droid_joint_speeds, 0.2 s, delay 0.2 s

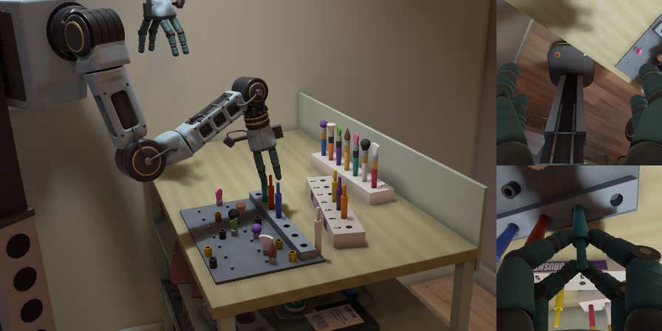R joints 0 11 21 111 5 -105 -61, 403 -420 98, 13 -14 -98, 75 66 0, 11, tips 19 -12 131, 19 15 131, -19 6 130, -19 -6 130. L joints 108 4 -86 83 -73 97 -9, 406 -70 390, 0 0 -100, 0 -100 0, 112, tips 19 66 131, 19 -66 131, -19 -66 131, -19 66 131. Torso joints 791. Base. Camera -635 -1209 610, 72 60 -35, 62 -78 -5

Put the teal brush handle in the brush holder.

[0.61, 0.28, 0.03, -0.79, -0.03, 0.10, 0.05, 1.00, 0.000, 0.000, 0.000, 0.000, 0.000, 0.000, 0.000, 0.000, 0.000, 0.000, 0.000, 0.000, 0.00, 0.00, 0.00, 0.00, 0.00, 0.00, 0.00, 0.00, 0.000, 0.000, 0.000, 0.000, 0.000, 0.000, 0.000, 0.000, 0.000, 0.000, 0.000, 0.000, 0.000, 0.000, 0.000, 0.00]
